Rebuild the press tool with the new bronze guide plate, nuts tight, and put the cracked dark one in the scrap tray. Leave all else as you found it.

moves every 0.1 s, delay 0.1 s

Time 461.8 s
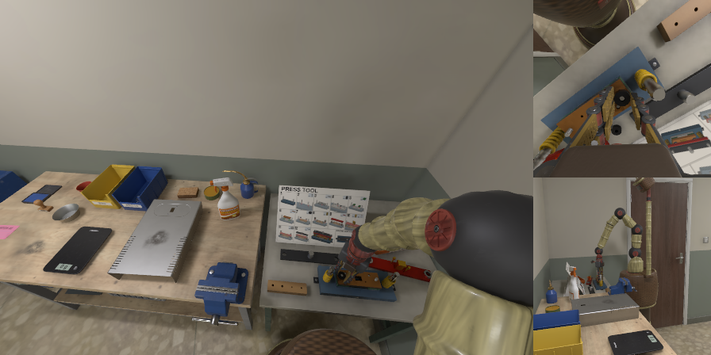C543 R578708327500600500422500563028e560550274

hold
hold
R500498499
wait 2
R500498499500523500500
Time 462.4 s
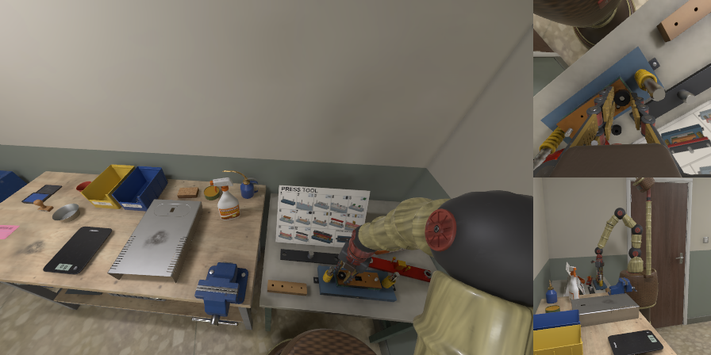C543 R578708327500600500422500563027e560550274

R500498499500545500500
R500498499500554500500
R499498499500555500500
R499498499500555500500
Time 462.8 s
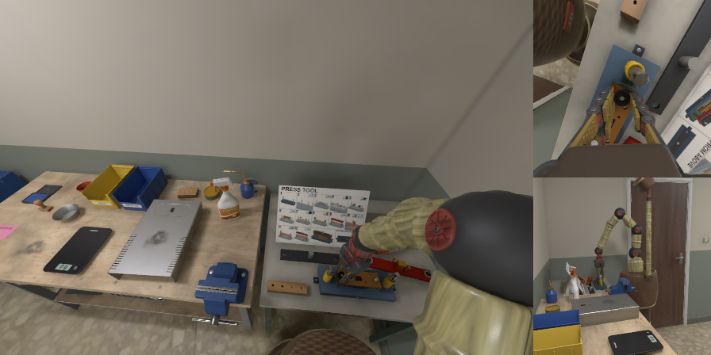C543 R578708327500600500474500597027e560551274

R499498499501555500500
R500498499501555500500
R500498499500555500500
R500498499500555500500
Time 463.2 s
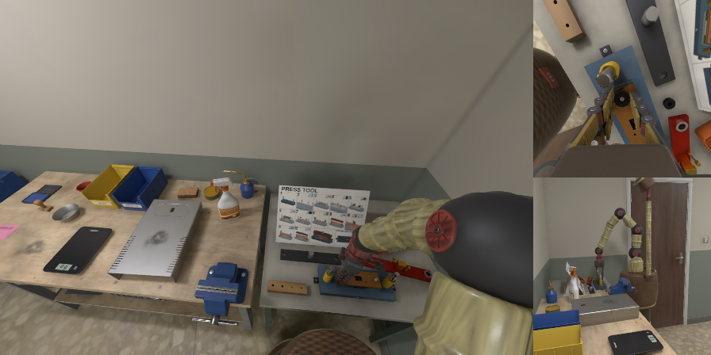C543 R578708327500600501553499585027e560551273

R500498499500555500500
R500498499500555500500
R500497499500555500500
R500497499500555500500
